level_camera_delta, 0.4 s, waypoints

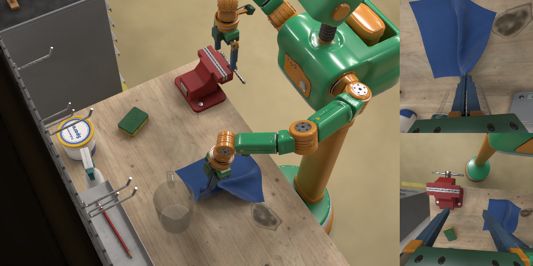R 72 1330 1132, 0 100 0, 49 0 -87, 80. L 28 1505 781, -16 99 -2, 48 6 -88, 2. Camera 1602, 0 84 54, 100 0 0

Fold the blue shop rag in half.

R500500501500500500500 L487497526501500502498
